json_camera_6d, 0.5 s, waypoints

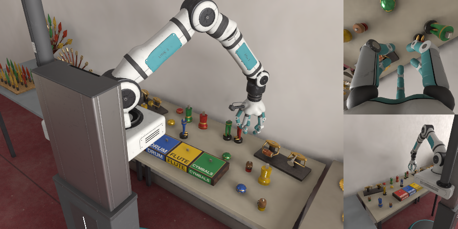R 349 59 1364, 0 85 53, 65 -40 65, 52, tips 0 -34 147, 32 -10 147, 20 27 146, -20 27 146, -32 -10 146. Base. Camera 905, 0 -85 -53
{"arm": {"position": [0.349, 0.059, 1.364], "rotation": [-0.762, -0.344, 0.548, 0.647, -0.405, 0.646], "gripper": 0.052, "thumb": [0.000, -0.034, 0.147], "index": [0.032, -0.010, 0.147], "middle": [0.020, 0.027, 0.146], "ring": [-0.020, 0.027, 0.146], "little": [-0.032, -0.010, 0.146]}, "base": [0.000, 0.000, 0.000]}

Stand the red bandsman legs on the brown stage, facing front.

{"arm": {"position": [0.340, 0.028, 1.377], "rotation": [-0.907, -0.221, 0.359, 0.422, -0.488, 0.764], "gripper": 0.052, "thumb": [0.000, -0.034, 0.147], "index": [0.032, -0.011, 0.146], "middle": [0.021, 0.028, 0.147], "ring": [-0.021, 0.028, 0.147], "little": [-0.033, -0.011, 0.146]}, "base": [0.001, 0.000, 0.001]}
